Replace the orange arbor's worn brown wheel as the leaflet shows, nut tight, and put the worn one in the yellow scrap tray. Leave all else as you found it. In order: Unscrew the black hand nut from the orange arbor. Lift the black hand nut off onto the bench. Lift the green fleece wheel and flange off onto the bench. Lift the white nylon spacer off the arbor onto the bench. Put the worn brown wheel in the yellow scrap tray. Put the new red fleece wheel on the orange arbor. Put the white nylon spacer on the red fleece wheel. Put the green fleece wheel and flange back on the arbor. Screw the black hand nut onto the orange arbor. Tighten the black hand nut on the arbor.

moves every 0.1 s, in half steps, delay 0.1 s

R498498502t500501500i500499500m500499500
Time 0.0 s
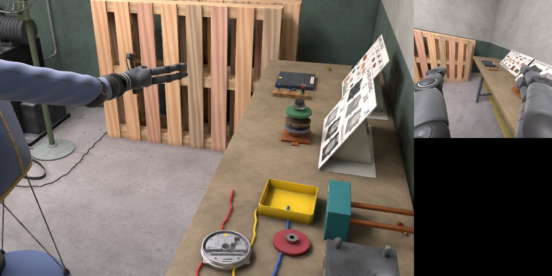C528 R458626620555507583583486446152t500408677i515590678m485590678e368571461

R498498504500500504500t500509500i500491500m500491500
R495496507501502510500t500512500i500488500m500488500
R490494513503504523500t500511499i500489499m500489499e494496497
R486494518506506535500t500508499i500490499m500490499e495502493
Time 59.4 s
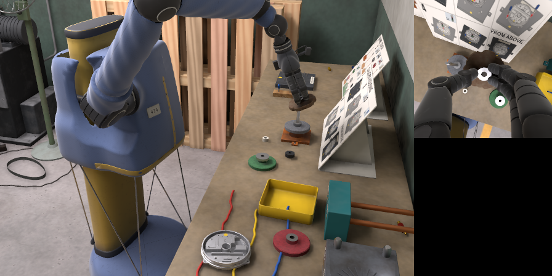C528 R579647603545589499498500400020t500478676i515519677m485522678e463550531

R470510387497518490500e436520434
R473514390496518498500e447522443
R475516392498518502500e452524448
R473520390498518502500e454526450
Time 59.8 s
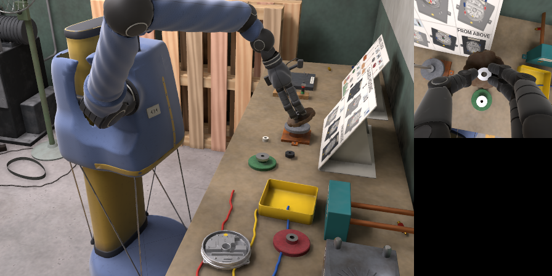C528 R573651578548587492484500401020t500478676i515519677m485522678e449555517

R471522390498518502500e456528450
R473526392499518506500e465528455
R475530392501520512500e474528463
R477536394505520523500e494528471
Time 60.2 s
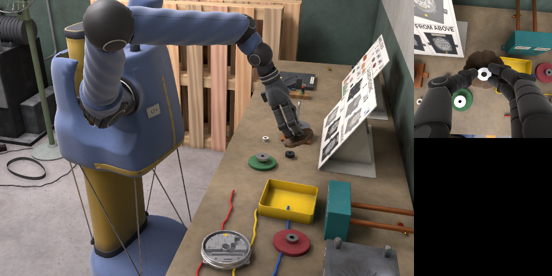C528 R567657552543589486470499405020t500478676i515519677m485522678e440561507

R479540397510518535500e514526482
R482548401515518540500e534528488
R485558411517518538500e547530492
R490558436514514532500
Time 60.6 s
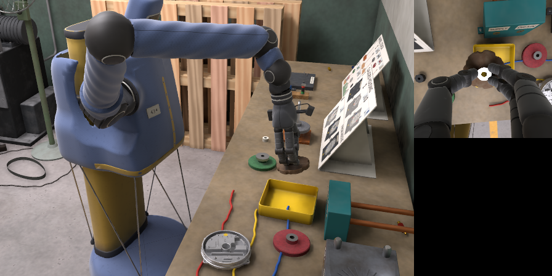C528 R562669530515599494458501409020t500478676i515519677m485522678e445567504

R493552463511510526500e552518506
R496538483506506517500e541506513
R499522496503504510500
R500508502
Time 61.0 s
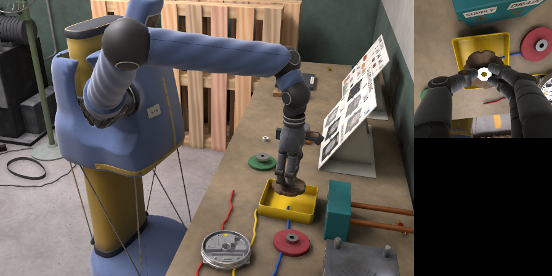C528 R561679524501600500453500412020t500478676i515519677m485522678e453570505

R500502502500502502500
hold
hold
hold
hold
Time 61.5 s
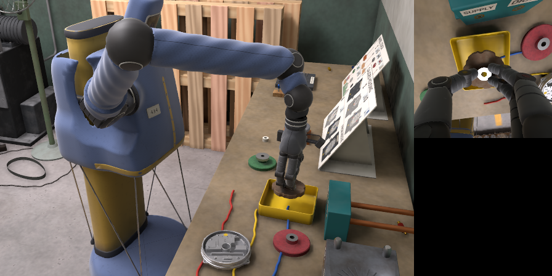C528 R561680524500600500452500412020t500478676i515519677m485522678e454570505

hold
R500494502
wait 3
R504508502
R508520503
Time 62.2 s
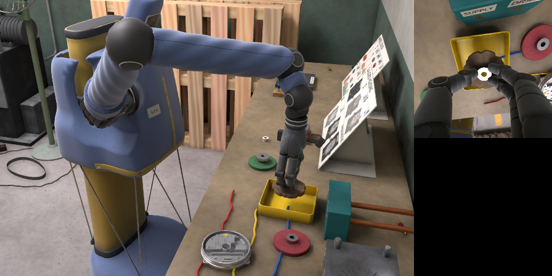C528 R561679524500600500452500412020t500478676i515519677m485522678e455570505

R506532503500498500500
R501540504
R500540504
R500534502
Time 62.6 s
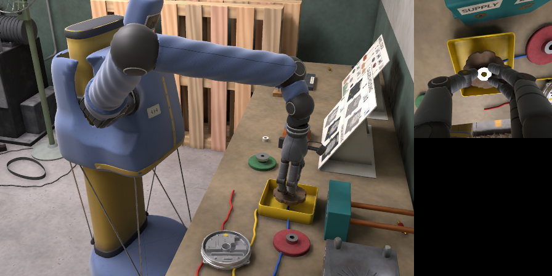C528 R562688524500600500453500412020t500478676i515519677m485522678e458575503

R498526502
R500516502
R500510504
R500506504
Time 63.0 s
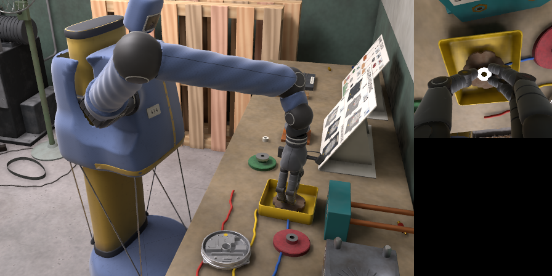C528 R562694524500600500453500412020t500478676i515519677m485522678e459577502

R500502502
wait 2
Rt500508497i500494498m500492497
R500500502t500499500i500499500m500499500
R500498502t500498500i500501500m500501500
R500496504t500498500i500503500m500503500
R500486504t500497500i500504500m500504500
